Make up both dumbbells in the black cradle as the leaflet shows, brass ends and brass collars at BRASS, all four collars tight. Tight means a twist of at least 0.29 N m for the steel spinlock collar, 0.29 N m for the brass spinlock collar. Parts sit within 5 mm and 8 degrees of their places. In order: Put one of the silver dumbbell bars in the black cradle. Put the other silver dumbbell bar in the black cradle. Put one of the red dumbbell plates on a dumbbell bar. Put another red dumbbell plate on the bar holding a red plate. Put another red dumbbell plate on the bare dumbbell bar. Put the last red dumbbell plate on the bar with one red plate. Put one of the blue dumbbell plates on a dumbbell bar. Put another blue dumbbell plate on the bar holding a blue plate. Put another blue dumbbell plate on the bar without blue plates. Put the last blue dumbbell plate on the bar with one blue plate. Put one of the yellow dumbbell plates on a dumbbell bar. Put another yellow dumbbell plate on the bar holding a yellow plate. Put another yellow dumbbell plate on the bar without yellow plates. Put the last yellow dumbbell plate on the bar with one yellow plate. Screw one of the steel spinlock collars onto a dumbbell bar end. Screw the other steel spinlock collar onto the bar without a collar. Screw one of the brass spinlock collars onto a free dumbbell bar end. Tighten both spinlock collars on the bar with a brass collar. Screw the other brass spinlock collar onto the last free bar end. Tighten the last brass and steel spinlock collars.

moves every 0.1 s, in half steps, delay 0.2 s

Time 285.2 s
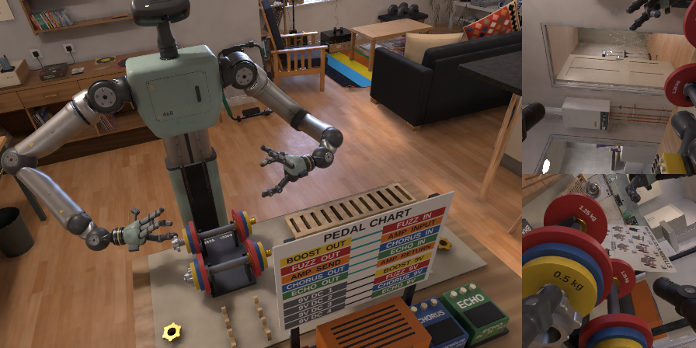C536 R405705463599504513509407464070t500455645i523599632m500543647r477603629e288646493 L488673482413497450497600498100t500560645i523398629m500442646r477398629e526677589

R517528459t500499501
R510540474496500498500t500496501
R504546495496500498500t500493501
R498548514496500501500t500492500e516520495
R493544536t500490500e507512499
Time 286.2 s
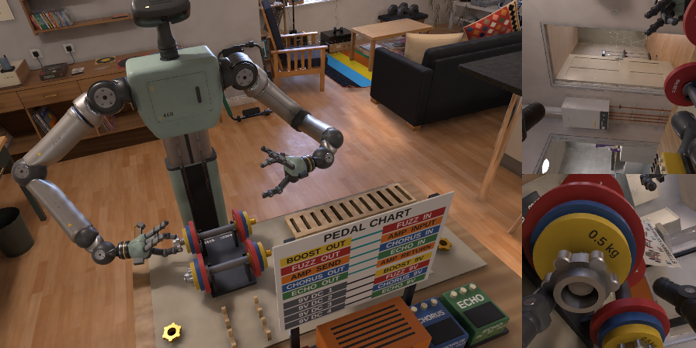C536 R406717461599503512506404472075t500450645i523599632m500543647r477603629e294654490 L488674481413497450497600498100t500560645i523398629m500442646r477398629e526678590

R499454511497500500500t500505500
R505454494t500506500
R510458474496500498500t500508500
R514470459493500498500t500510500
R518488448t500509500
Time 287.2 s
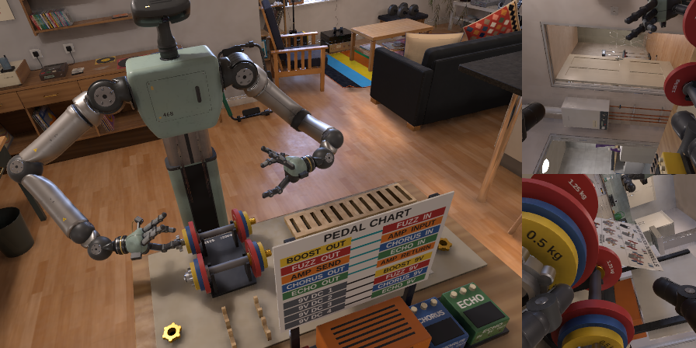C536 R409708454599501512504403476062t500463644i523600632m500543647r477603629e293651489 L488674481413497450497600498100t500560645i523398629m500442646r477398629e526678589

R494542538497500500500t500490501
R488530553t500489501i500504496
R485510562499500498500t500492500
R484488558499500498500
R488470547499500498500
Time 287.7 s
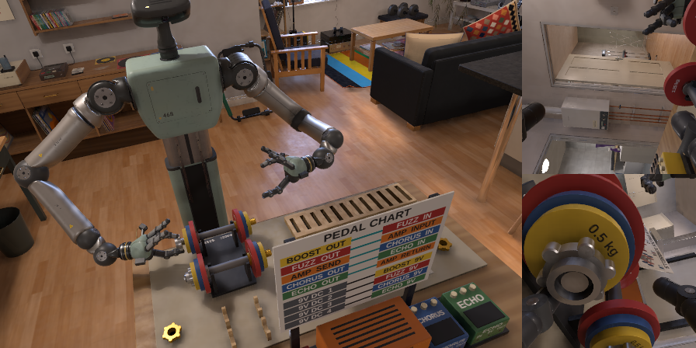C536 R408718460599501512504402481073t500452645i523600632m500543647r477603629e296656490 L488674481413497450497600498100t500560645i523398629m500442646r477398629e526678589

R494460528497500500500t500504500
R499454508497500500500t500506500
R502460499t500507500
Rt500509500
R501494494t500509500
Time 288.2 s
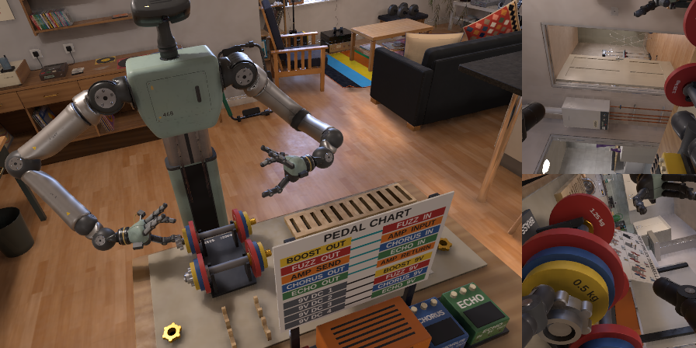C536 R406710469599501512503402482077t500448644i523600632m500543647r477603629e289649494 L488673482413497450497600498100t500560645i523398629m500442646r477398629e526678589

Rt500508500
Rt500506501
R503492488496500498500
R508480474
R514480459494500499500e512500480
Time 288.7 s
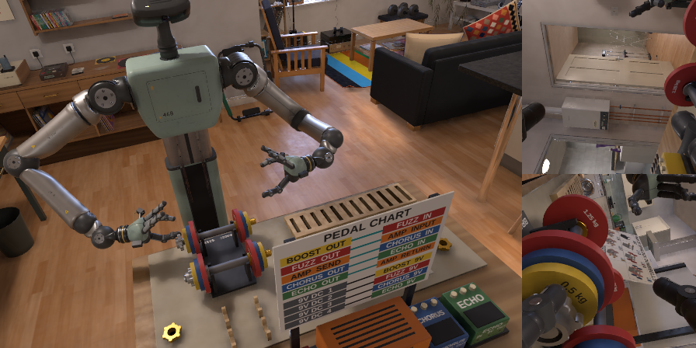C536 R406707468599501512503402482067t500458645i523600632m500543647r477603629e289648494 L488673482413497450497600498100t500560645i523398629m500442646r477398629e526678589

R518494451494500499500t500499500
R517512454494500499500t500496500
R515530463496502498500t500495500
R508542481496502498500t500493500
R503548500496500498500t500493500
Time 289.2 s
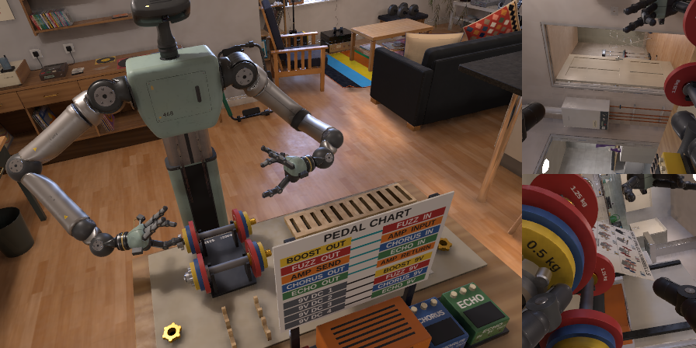C536 R410706457599500513502401486064t500461645i523600632m500543647r477603629e292650490 L488674481413497450497600498100t500560645i523398629m500442646r477398629e526677589

R496546518497500500500t500492500
R491538537497500500500t500492500
R486524551497500500500
R485506559t500497499
R485486555499500498500
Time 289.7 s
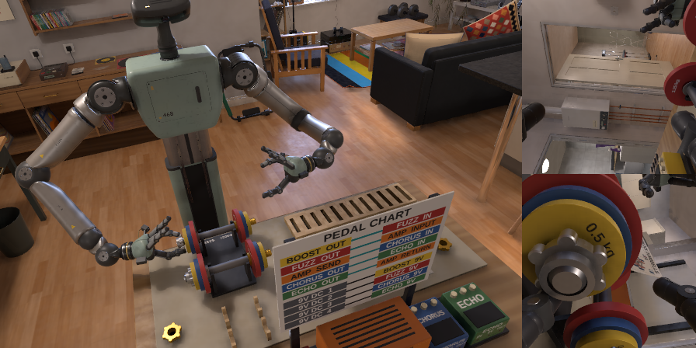C536 R410717459599499512500400490072t500453645i523600632m500543647r477603629e297657490 L488674481413497450497600498100t500560645i523398629m500442646r477398629e526677589

R487468545497500500500t500503500
R492458526497498500500t500505500
R501452507496498498500t500507500
R506452488t500508500
R511458469495500496500t500509500
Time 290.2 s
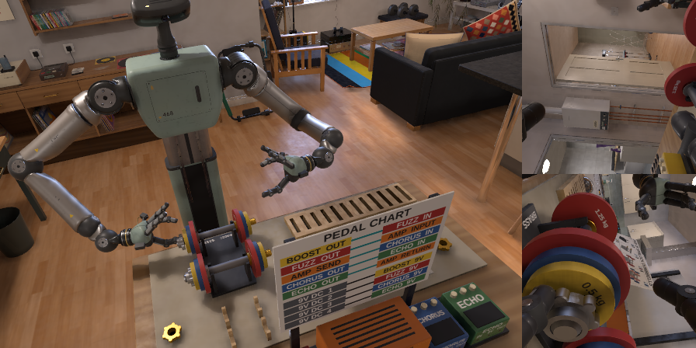C536 R407711470599499513500400492077t500448644i523600632m500543647r477603629e291651494 L488673482413497450497600498100t500560645i523398629m500442646r477398629e526677589

R516476455t500508501
R519494442493502498500t500506501
R516516449494502499500
R512532463494502499500t500497501
R506542482494500499500t500495500
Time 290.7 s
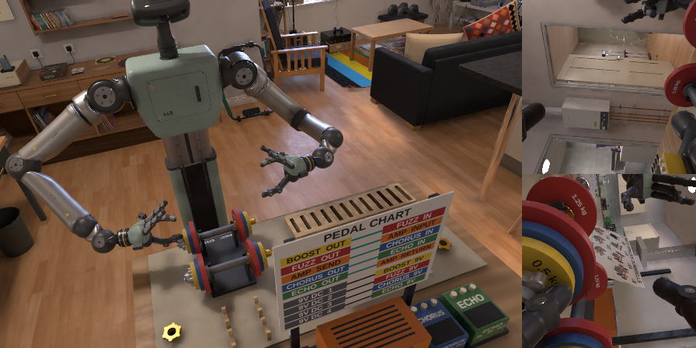C536 R410704461599498513499400495063t500462645i523600632m500543647r477603629e291650491 L488674482413497450497600498100t500560645i523398629m500442646r477398629e526677589

R501548502496500498500t500493500
R494548522496500498500t500491500e514522499
R489542541t500490500
R488534543500500500500t500491500
R491530530t500495500
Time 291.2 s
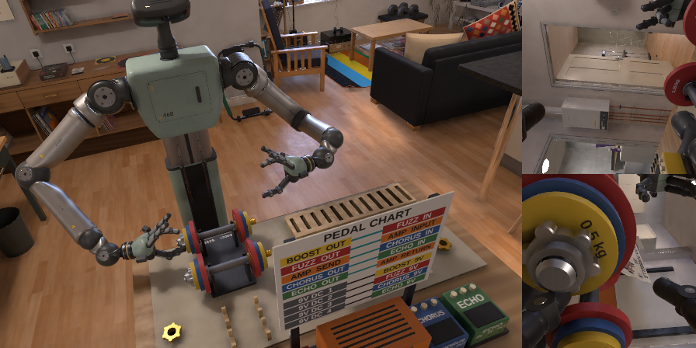C536 R411714457599497512497400500064t500461645i523600632m500543647r477603629e297657489 L488674481413497450497600498100t500560645i523398629m500442646r477398629e526678589

R486524511t500498500
R478516502t500501500
R479508499t500503500
R489504499
Rt500503500
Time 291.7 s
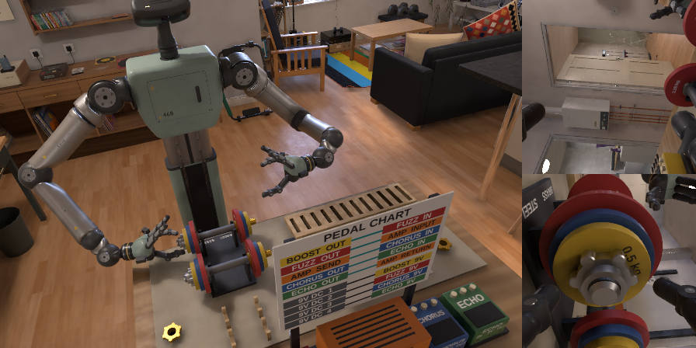C536 R406721463599497512497400500073t500452645i523600632m500543647r477603629e297659491 L488673482413497450497600498100t500560645i523398629m500442646r477398629e526678589

hold
hold
R482498496
R465492491
R463462491
R471428495
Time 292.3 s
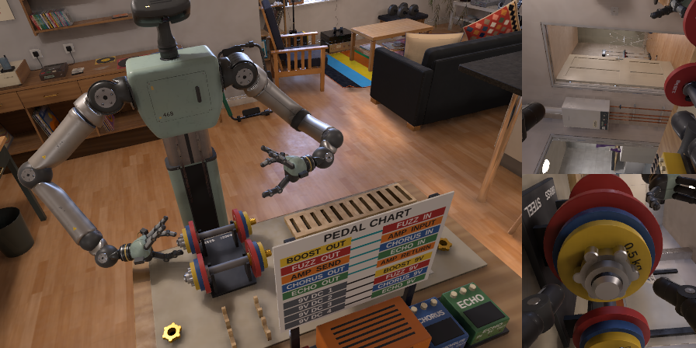C536 R404722463599497512497400500070t500455645i523600632m500543647r477603629e296658492 L488674482413497450497600498100t500560645i523398629m500442646r477398629e526678589

R479406496
R487396493
R494392489
R501394484
R507396479
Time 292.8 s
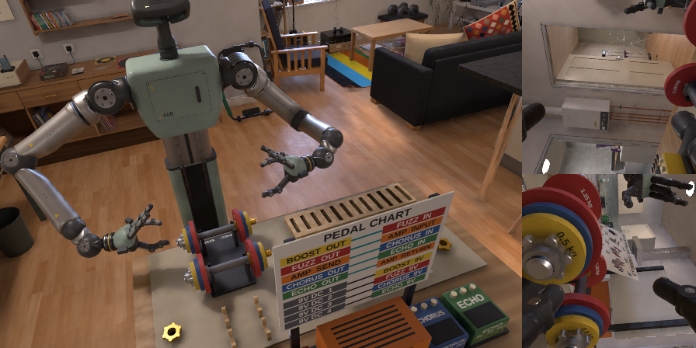C536 R397706460599497512497400500070t500455645i523600632m500543647r477603629e287644494 L488673482413497450497600498100t500560645i523398629m500442646r477398629e526678589

R510402477
R510422480
R509444485
R505470494
hold
